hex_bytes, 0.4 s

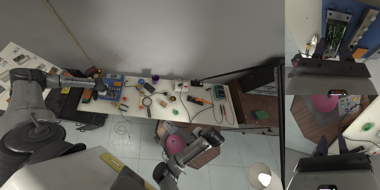R 353 698 -14, 0 100 0, -61 0 79, 30. L -316 782 332, 0 100 -1, 11 1 99, 42. Base. Head 32 68. Camera 867, 0 93 38, 100 0 0

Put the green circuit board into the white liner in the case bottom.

800800800800800800AD57FB81283F800800800A79800800800800800
